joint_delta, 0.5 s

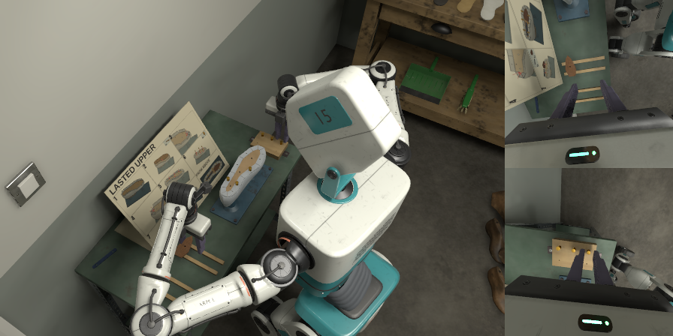R joints 97 52 -101 104 -87 83 -54, 460 -258 60, 1 0 -100, -97 -26 -1, 21. L joints 105 74 -85 131 106 -101 -17, 320 293 167, 0 -1 -100, -97 -25 0, 56. Torso joints 306. Base. Camera -216 607 1359, 41 -43 -81, -71 -70 1

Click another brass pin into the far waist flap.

R474495491495479475502500 B500500500
